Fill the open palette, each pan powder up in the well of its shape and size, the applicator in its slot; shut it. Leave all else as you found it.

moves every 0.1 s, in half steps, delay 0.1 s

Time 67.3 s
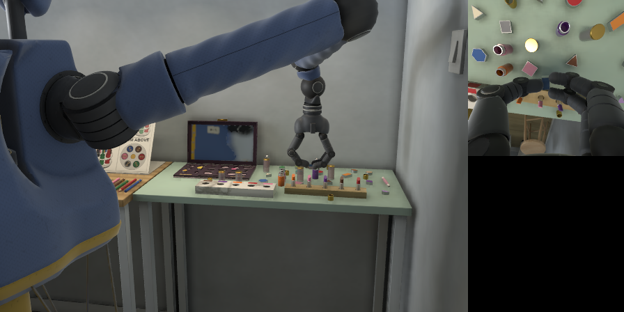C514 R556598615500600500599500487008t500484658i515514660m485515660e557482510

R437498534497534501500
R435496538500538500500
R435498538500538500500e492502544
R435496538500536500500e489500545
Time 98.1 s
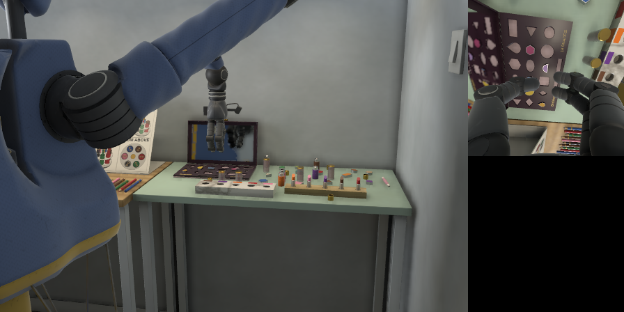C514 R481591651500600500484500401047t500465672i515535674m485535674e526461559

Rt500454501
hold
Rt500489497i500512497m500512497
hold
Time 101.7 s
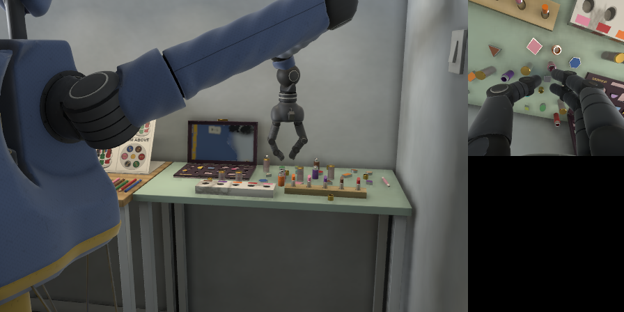C514 R542591631499600500400499506016t500480677i515518678m485518678e551476524

R543496484499530497500
R542498485500530500500
R542498485500530500500
R542496485500530500500
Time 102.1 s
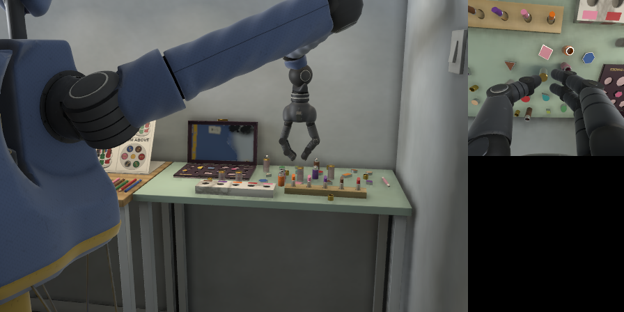C514 R552591627500600500404500529016t500480677i515518678m485518678e553479520

R541496483500532500500e507510488
R543498484498532499500
R542498485499530497500
R539500486501528498500
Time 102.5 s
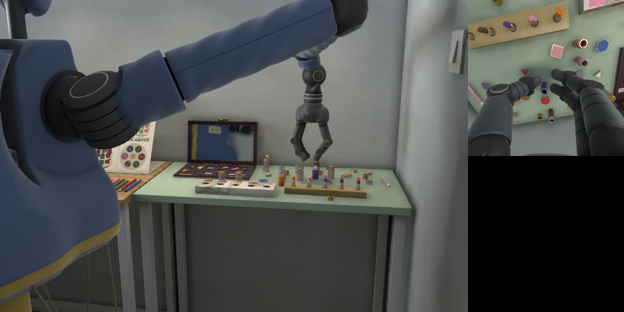C514 R562591624500600500414500551016t500480677i515518678m485518678e555481517

R534502486500526500500
R531508488500522500500
R524512491501520498500
R519514492501516498500
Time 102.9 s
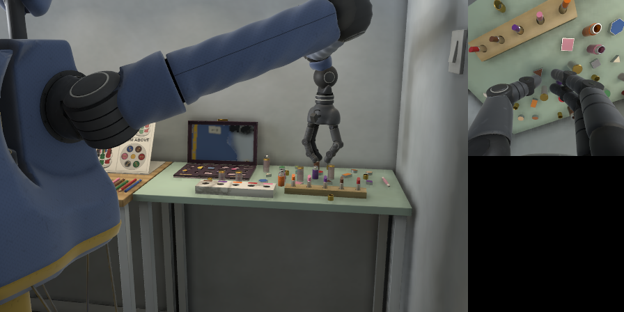C514 R570593622500600500425499566016t500480677i515518678m485518678e557484514

R516514493498512499500
R512514496498508499500e502510508
R507512497500506500500e502508504
R501506498
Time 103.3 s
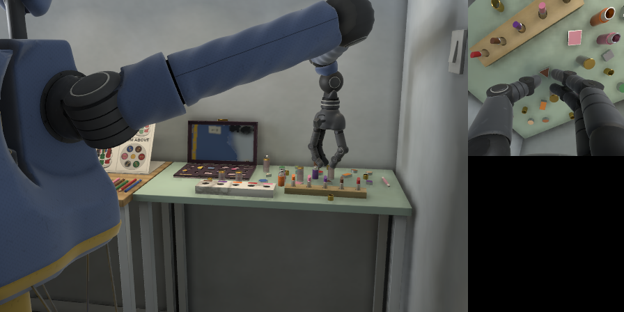C514 R574597621500600500431500572016t500480677i515518678m485518678e557486515

R499502497
hold
hold
hold
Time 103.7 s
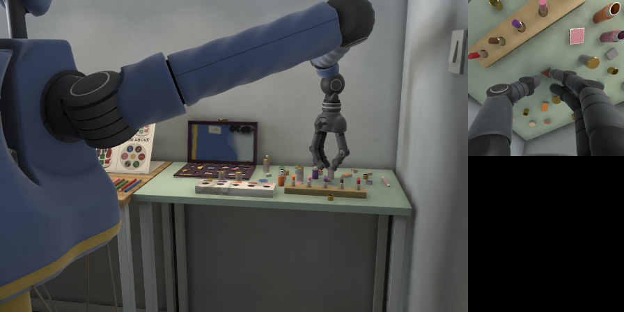C514 R574598620500600500432500573016t500480677i515518678m485518678e557486514

R499516502
R500534504
R501542503
R498538499
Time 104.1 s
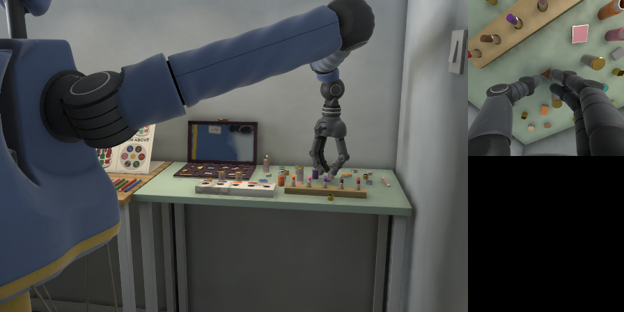C514 R574604621500600500432500573016t500480677i515518678m485518678e558489516

R497526498501502498500
R497514498
R497504501
R497500501
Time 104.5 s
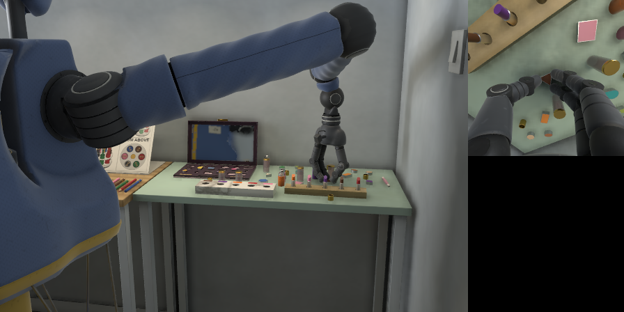C514 R574609621500600500432500574015t500480677i515518678m485518678e559492516

hold
hold
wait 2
Rt500505500i500495500m500495500
hold
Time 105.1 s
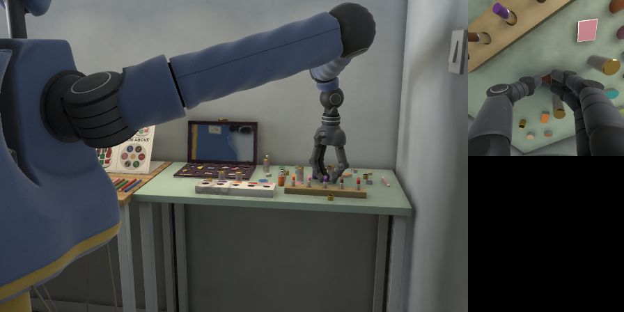C514 R574609621500600500432500574014t500481676i515518678m485518678e559492516

R496498500i500498500m500498500
Rt500506500i500501500m500501500
Rt500505500
Rt500505500
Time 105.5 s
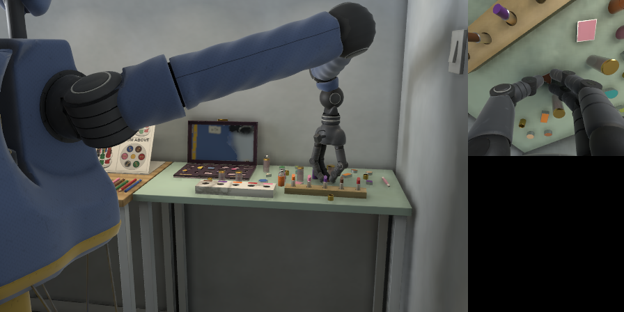C514 R574609621500600500432500574008t500486677i515517679m485517678e559492516

Rt500505500
Rt500502499i500496499m500496499
Rt500506497i500493498m500493498
Rt500510495i500489496m500490496
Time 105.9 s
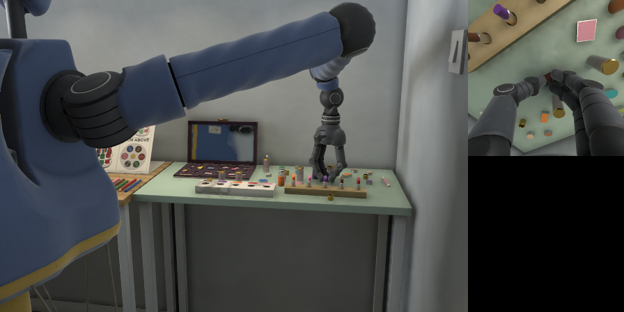C514 R574609621500600500432500573005t500488677i515517678m485515678e559492516

hold
Rt500511495
Rm500491497
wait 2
R497488498t500509496i500493498m500493497e497494505
R493472500500498500500t500508496m500494497
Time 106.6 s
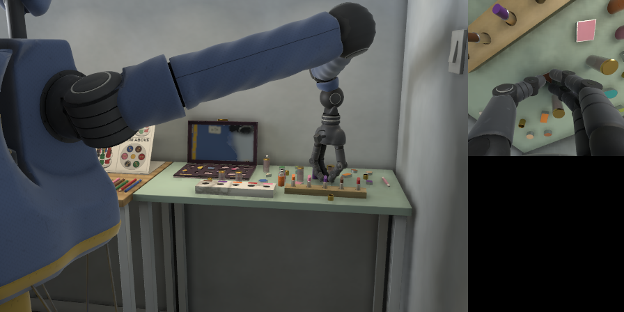C514 R574608621500600500432500574005t500488677i515516678m485515678e559491516

R479446508501492498500t500506497i500495498m500495498
R463426515501486498500t500504498i500496499m500497499
R445428525503480499500i500497499e486464512
R428448534503474499500e485470521
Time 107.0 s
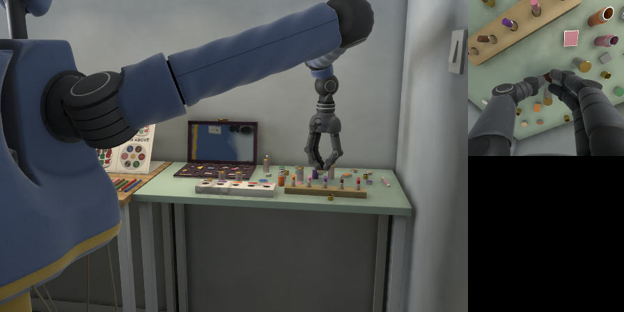C514 R567595624501600502425499566005t500488676i515516678m485515678e556484516

R418470539503468499500t500503499e485478528
R414488542503466499500
R414496542504466498500
R413498539504466498500m500498499
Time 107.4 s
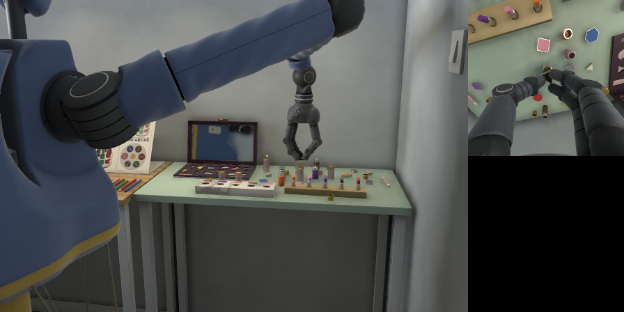C514 R549592633502600504411500546005t500488676i515515678m485515678e553480523

R413496539504466498500e486492538
R412496541504466498500e482488541
R414496542504468498500e481488542
R414498542504468498500
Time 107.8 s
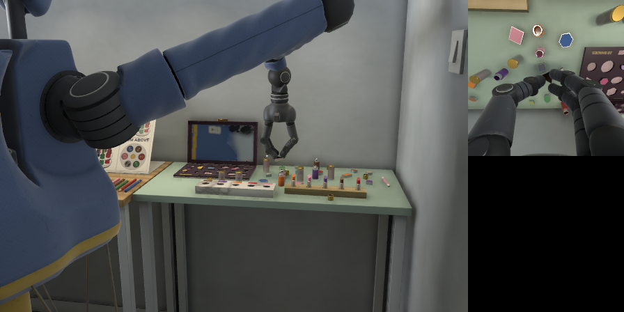C514 R530592642502600507402501522005t500488676i515515678m485515678e549476532

R412498541504466498500
R412498541504466498500
R413496539505466496500e473488549
R413496539505466496500
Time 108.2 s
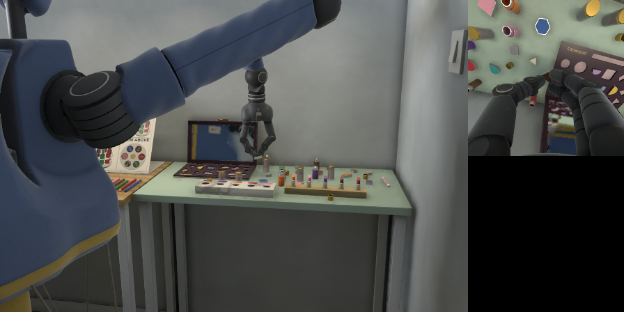C514 R511592651503599510400503496005t500488676i515515678m485515678e543474543

R412496541503466495500
R414498542503468495500
R414498542503468495500e465492554
R413498539503466495500e461488553
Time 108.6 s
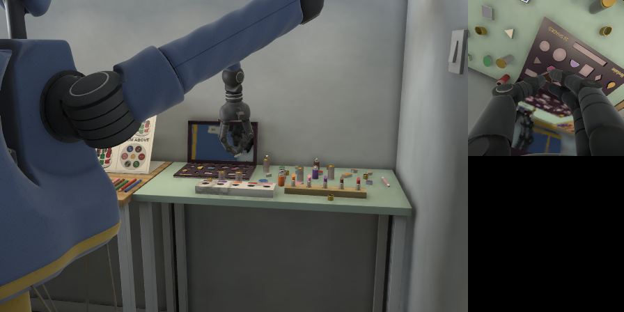C514 R493592660504599513405508471005t500488676i515515678m485515678e535471556

R412496541503466495500e460490555
R414496542503466495500e458492554
R414498542503466495500e455494555
R413500539503468495500e454496554
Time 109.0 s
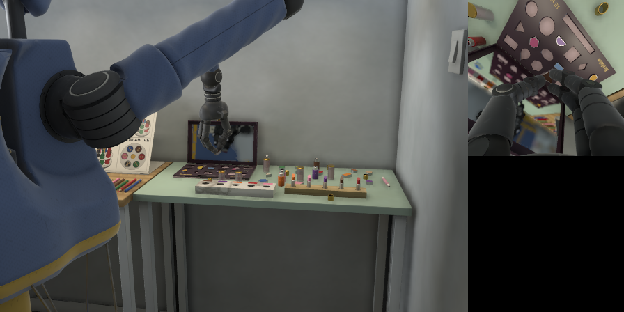C514 R474592669504599516416512448005t500488676i515515678m485515678e524468568

R415508540504468493500e453500555
R419520538504470493500e454510556
R435536531503476495500e464520553
R451544524502482497500
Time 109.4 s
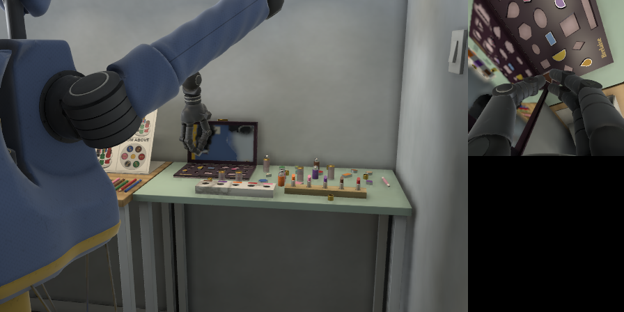C514 R457597677505598519430517431005t500488676i515515678m485515678e513468580

R471538513501488498500
R486526503
R496508500
hold
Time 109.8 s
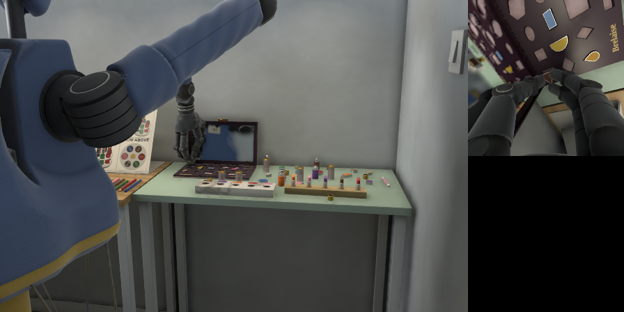C514 R453603679505598519434518427005t500488676i515515678m485515678e511472584

hold
R496504500502498501500
R496510500
R497510501
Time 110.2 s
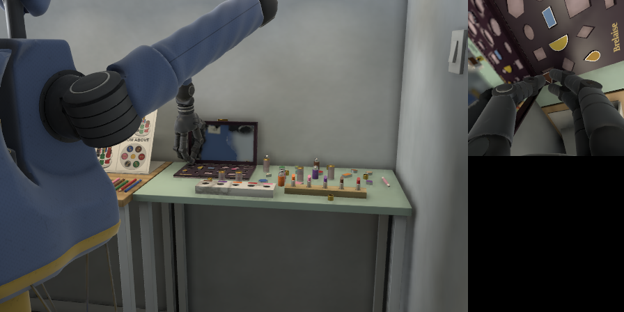C514 R453604679504598520434518427005t500488676i515515678m485515678e512473585

R497508501
R498506499
R498506499
hold
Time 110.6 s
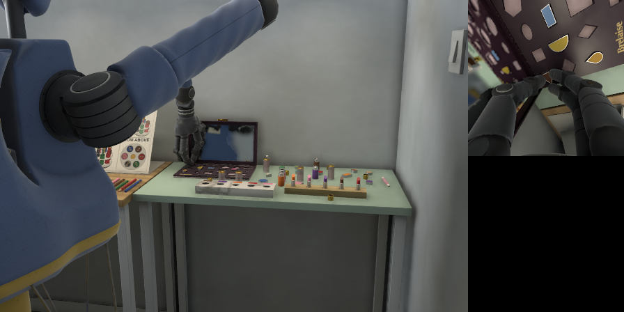C514 R453606679504598520434518427005t500488677i515515678m485515678e512474585

hold
R497500501
Rt500501499i500499500m500499500
Rt500496499i500501500m500501500
Rt500493500i500503500m500503500
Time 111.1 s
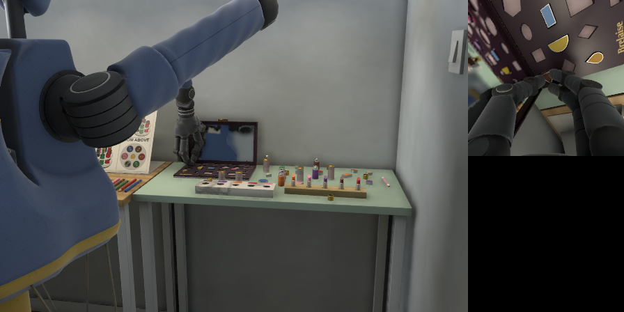C514 R453606679504598520434518427005t500487676i515515678m485515678e512474585

Rt500493500
Rt500493501i500503501
hold
Rt500496500
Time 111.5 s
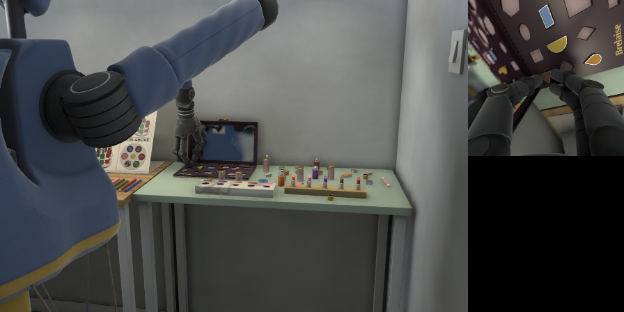C514 R453607679504598521434518427015t500480677i515517678m485518678e512475585

hold
Ri500501500
Rt500500501
R498496499t500502500i500498500m500499500
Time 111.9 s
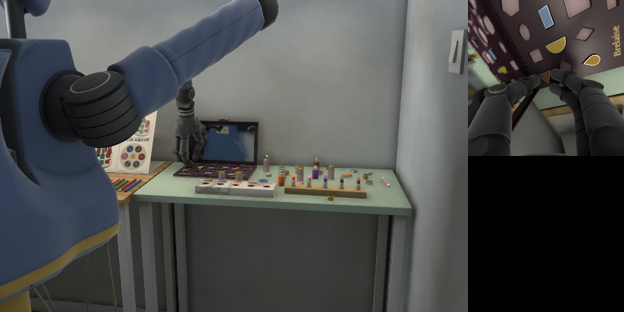C514 R453607679504598520434518427018t500478677i515518678m485518678e512474585

R501484498t500505498i500496499m500497499
R506470494499502502500t500506498i500494499m500496499
R524460484498508503500t500507497i500495498m500495498e514480473
R546458474496514502500t500498501i500501500m500501501e525480462
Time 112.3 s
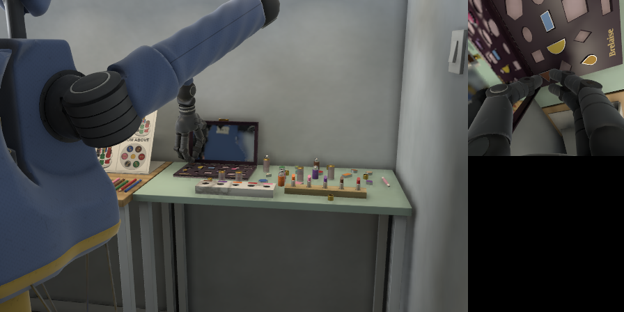C514 R456601678503598520432517429008t500483675i515513677m485514677e514471581

R570470465495520504500t500498502i500504501e542496453
R586488458494526506500e555508447
R593498454494528506500e557514444
R597498451494530506500e557516441
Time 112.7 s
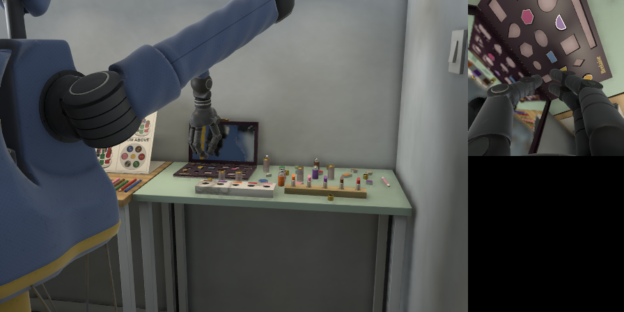C514 R474598669503599516420511441012t500481677i515517678m485516678e525471569

R597498451492530505500e552514440
R598498449492530505500e547514442
R597498451493530503500e544514442
R599496452493528503500e540514445
